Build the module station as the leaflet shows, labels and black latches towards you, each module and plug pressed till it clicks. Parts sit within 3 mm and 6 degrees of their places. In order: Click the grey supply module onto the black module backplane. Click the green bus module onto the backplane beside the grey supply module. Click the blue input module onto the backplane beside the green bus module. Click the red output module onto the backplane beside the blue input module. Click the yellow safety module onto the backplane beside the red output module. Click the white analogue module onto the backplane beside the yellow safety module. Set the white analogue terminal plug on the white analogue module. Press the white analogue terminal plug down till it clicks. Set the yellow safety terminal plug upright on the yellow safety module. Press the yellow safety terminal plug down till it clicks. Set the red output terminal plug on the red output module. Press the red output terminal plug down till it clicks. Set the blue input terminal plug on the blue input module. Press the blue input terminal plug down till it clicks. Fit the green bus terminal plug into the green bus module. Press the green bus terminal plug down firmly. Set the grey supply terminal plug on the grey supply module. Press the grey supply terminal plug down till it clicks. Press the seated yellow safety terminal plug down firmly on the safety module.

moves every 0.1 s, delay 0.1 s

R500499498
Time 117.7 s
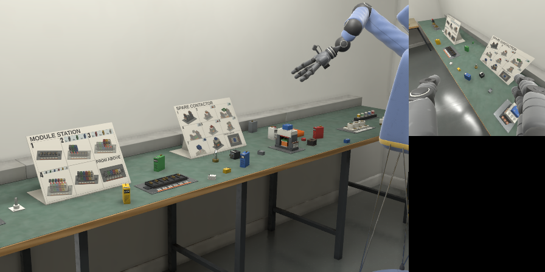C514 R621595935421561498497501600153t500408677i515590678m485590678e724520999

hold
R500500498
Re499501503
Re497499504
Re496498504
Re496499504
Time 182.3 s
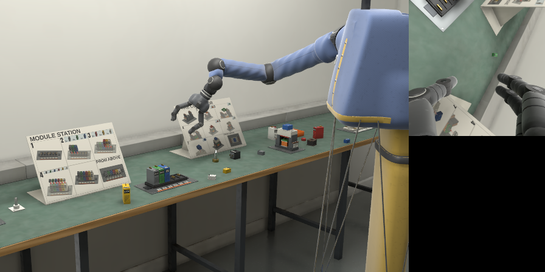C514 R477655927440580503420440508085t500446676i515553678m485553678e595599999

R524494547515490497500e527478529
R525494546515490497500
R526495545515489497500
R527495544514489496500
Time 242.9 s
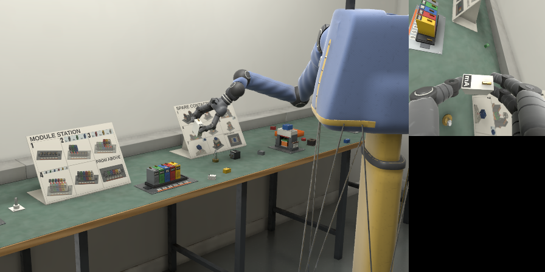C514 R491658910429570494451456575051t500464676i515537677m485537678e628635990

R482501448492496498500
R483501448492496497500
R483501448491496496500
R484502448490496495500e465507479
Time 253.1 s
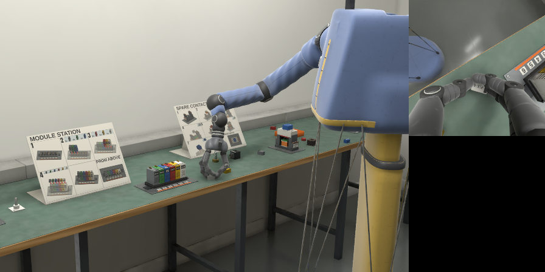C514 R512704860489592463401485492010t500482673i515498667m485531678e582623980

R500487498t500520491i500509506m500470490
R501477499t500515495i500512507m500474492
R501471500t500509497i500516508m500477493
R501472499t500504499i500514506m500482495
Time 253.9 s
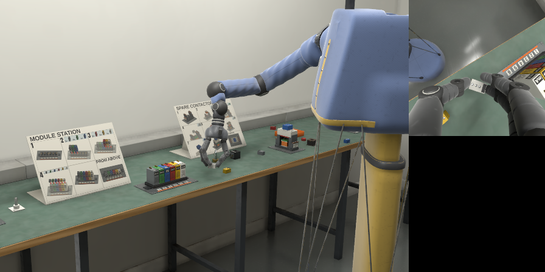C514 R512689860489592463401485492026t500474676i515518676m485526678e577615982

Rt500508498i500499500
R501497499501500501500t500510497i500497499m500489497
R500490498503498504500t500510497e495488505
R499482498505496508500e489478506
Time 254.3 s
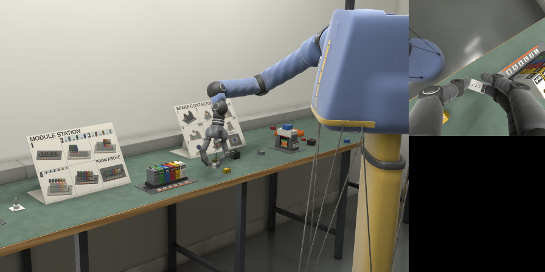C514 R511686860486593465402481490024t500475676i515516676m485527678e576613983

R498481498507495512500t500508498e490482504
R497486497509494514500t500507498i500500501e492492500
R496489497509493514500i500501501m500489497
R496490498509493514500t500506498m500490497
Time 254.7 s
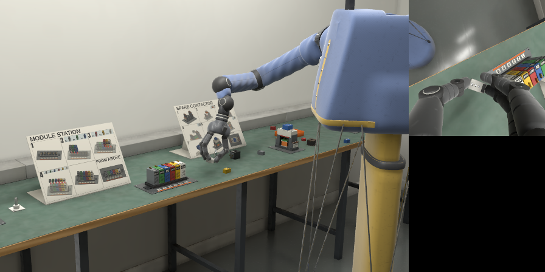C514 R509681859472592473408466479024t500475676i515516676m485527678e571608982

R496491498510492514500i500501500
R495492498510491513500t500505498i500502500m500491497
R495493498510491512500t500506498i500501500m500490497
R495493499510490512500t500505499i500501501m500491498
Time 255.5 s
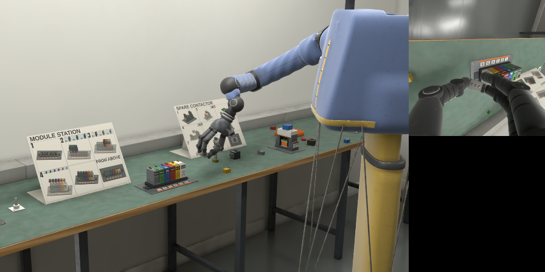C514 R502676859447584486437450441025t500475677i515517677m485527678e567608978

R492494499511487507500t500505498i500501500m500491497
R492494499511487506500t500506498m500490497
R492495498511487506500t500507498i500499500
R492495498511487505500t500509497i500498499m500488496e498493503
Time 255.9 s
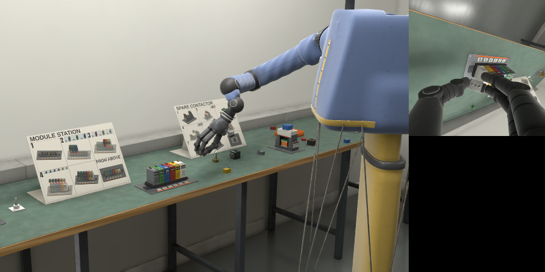C514 R498674859441580489458458420025t500475677i515517677m485526678e565607978

R491495498511486504500t500512496i500496498m500486496
R491495498511486504500t500513496i500496499
R491495498511486503500i500496499m500485495
R492496499511486503500m500484495
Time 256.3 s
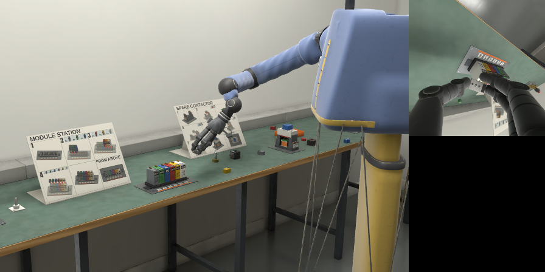C514 R493672859440579490478471407021t500476676i515513675m485527678e563604977

R491497499511486503500t500510497i500499500m500486496
R491496499512486502500t500507498i500502501m500488497
R491496498512486502500t500505498i500504501m500489497
R491496497511486501500t500504499i500505501m500490497
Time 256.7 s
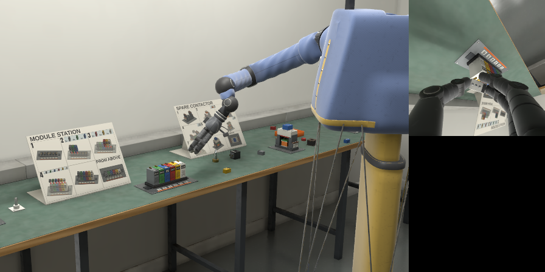C514 R488672859439579490500488401023t500476676i515515676m485527678e560601977

R491497498511486500500t500503499i500505501m500492497
R490497499512486500500t500504499i500502501m500490497
R491497499512486499500t500508498i500498500m500488497e489487496
R491497499511486498500t500513496i500495499m500485496e489486495
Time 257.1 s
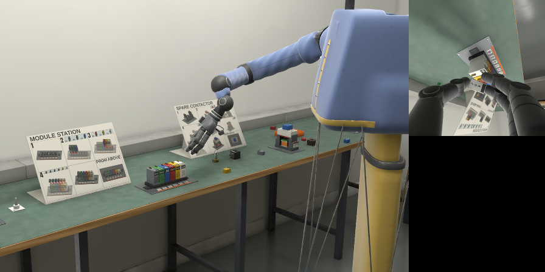C514 R484671859442581491522505403024t500475677i515517677m485527678e556597974

R490497498511487497500i500495498e487488493
R491497498511487496500t500511496i500497499m500486496e485488491
R491497498511487494500t500507498i500501501m500488497e482481490
R491497499511487493500t500504498i500504501m500490497e477468488
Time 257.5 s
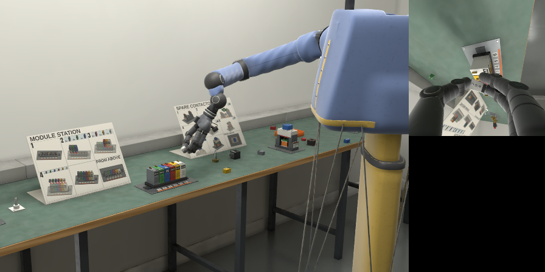C514 R479671859450586494542518411022t500476677i515514676m485527679e548590970

R492497498510488491500t500503499i500505501m500491497e472455486
R492498499510489489500t500502499i500504501m500492498e471452483
R492497498509489488500t500504499m500491498e472451478
R493498498508490486500t500508498i500498500m500489497e473451474
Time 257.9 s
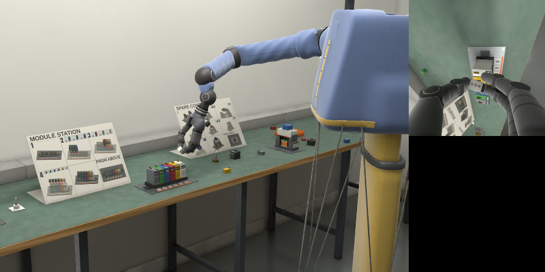C514 R476671859465594499560521423026t500474677i515518677m485526678e536570962

R494498499508491485500t500513496i500494498m500486496e475455472
R494498499508491485500e476456468
R494498498507492485500t500510497i500498499m500488497e477457464
R494498498507493484500t500507498i500502501m500489497e478460460
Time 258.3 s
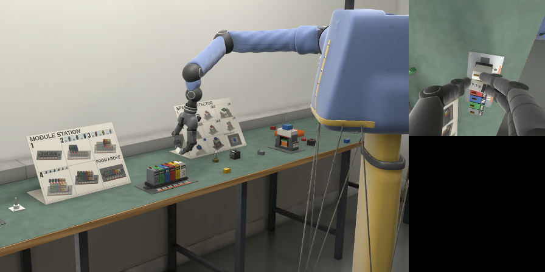C514 R473671859487599506574513434022t500476677i515513675m485527679e525550948

R495499499506494483500t500504499i500504502m500491498e480464456
R495499498506494483500t500503499i500505502e481467452
R495499498506494483500t500502499m500493498e482476448
R495499498506495483500i500503500e484483447
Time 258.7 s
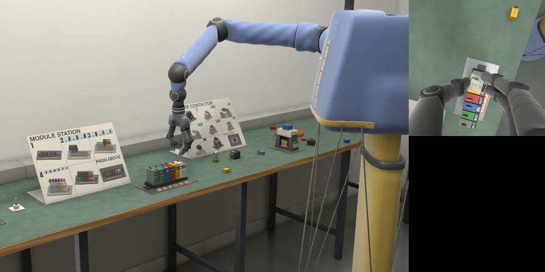C514 R471671859512598514581498442026t500474677i515518677m485527679e516535928

R496501499505495483500i500502500m500494498e485493443
R496501499505495484500t500505499i500501500m500493498e487502445
R497506498504497488500t500508498i500498500m500491498e490508453
R500510498502498493500t500511497i500495499m500488497e494509466
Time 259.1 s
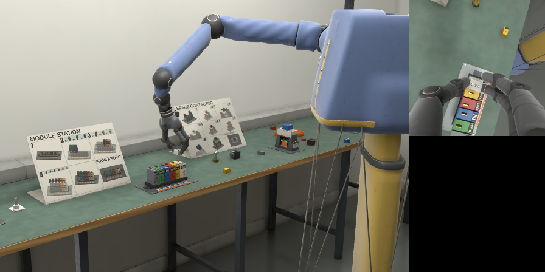C514 R470673859530593520583485446026t500475677i515519677m485527679e511534906

R501506499501499497500t500510497i500496499m500489497
Rt500504499i500501500m500492498
Rt500502499i500504501m500493498
hold
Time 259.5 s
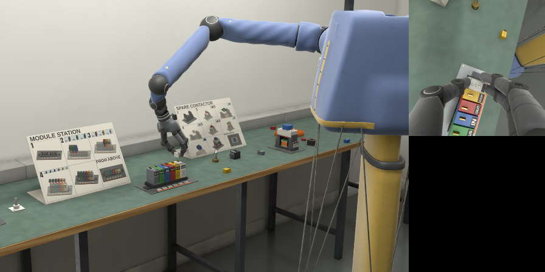C514 R470674859533592521583483446026t500475677i515518677m485527679e511534902

hold
hold
hold
Rt500504499m500493498
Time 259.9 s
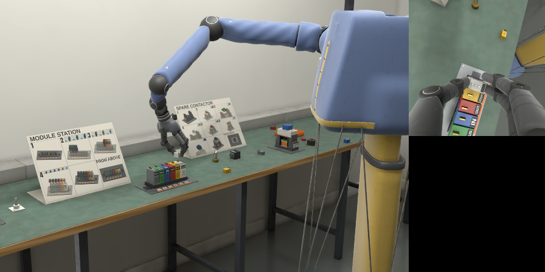C514 R470675859533592521583483446026t500474677i515519677m485527679e511534902

Rt500505499
hold
R501499499
R502503498501499500500
R502507497501498499500
R502509498t500504499
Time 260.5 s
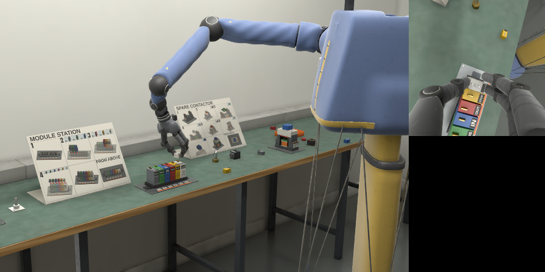C514 R470676858533592522583482447026t500474677i515519677m485527679e510536900

R501509499
R501507499
R501504499
hold
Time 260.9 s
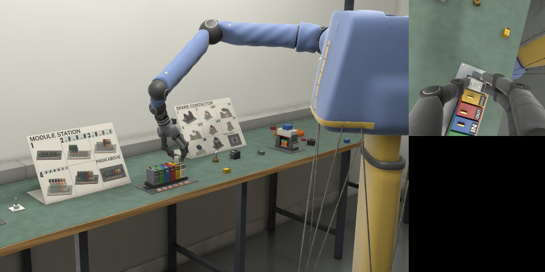C514 R470680859533592522583482448026t500474677i515519677m485527679e510539900

R502499499
hold
hold
Rt500506498i500499500m500492498
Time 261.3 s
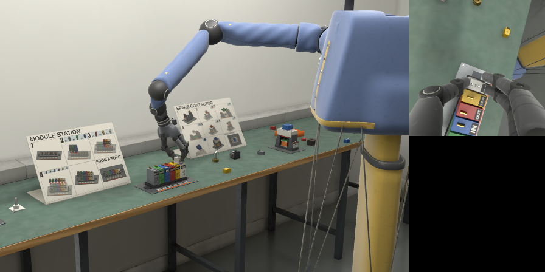C514 R470680859533592522583482448026t500474677i515519677m485526679e510539900

Rt500512496i500494498m500487496
R501499499t500519493i500489496m500482494
Rt500522491i500488495m500479493
hold
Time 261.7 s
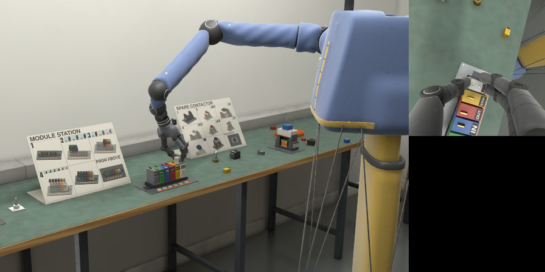C514 R470680859533592522583482448020t500477676i515510674m485527679e510539900

R501499499t500522491i500494497m500476491
Rt500525489i500493497m500471489
R501500499t500528487i500492497m500467487
R501501499t500532484i500491496m500464485
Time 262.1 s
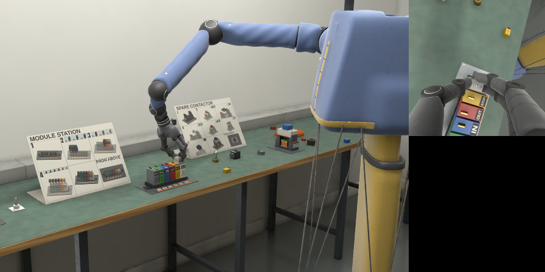C514 R470681859533592522583482448013t500479675i515501670m485528679e510539900

R501502500t500535481i500491495m500460482
R500503500t500538479i500490495m500456479
R500505500t500536480i500495498
R500506500t500534481i500498500m500454479
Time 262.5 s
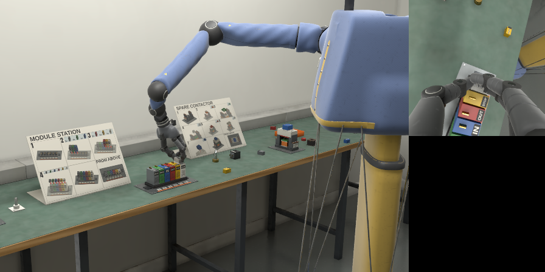C514 R469681859533592522583482448008t500482675i515495667m485531679e510540899

R501506500t500533482i500499501
Rt500534480i500498500m500459484
R501504499
R501502499t500526487i500499500m500468490
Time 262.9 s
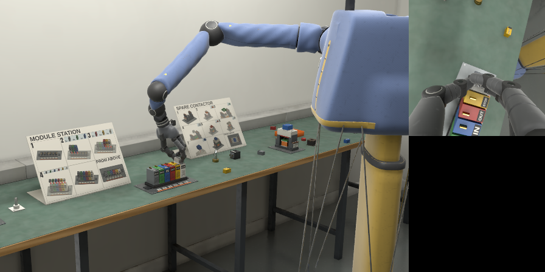C514 R469681859534592522583482448008t500483674i515495667m485532679e510540899

Rt500509497i500499500m500488498
R502502499t500499500i500501500m500499500
Rt500498500i500502500m500501500
Rt500497500i500504501m500502500
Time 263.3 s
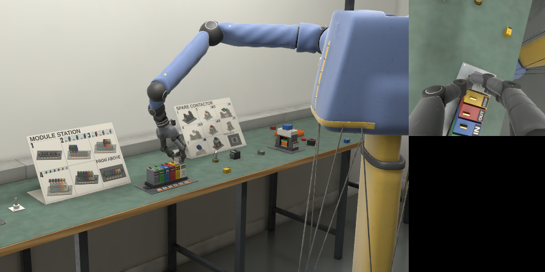C514 R469682859534592522583482448012t500480675i515495666m485534680e510540899

Rt500496500i500505502m500503500
Rt500485501i500532509m500510499
Rt500480502i500543512m500516498
Ri500553510m500510498
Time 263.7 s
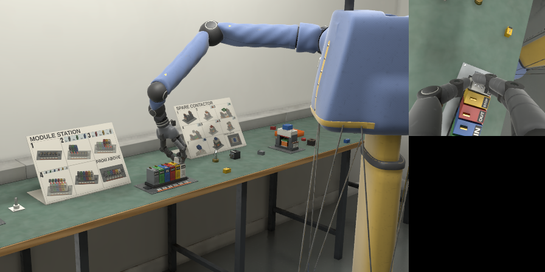C514 R469682859533592522583482448040t500468676i515517673m485542679e510540899

Ri500533504m500502499
Ri500509501m500495500
Rt500498500i500496501m500494500
Ri500493501
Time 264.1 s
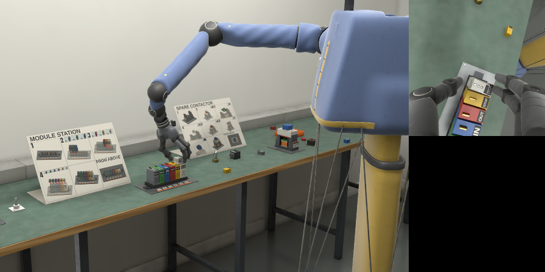C514 R469682859533592522583482448062t500459677i515543678m485542678e510540899

R501498499
Ri500498500
hold
R501498499
hold
R501496499
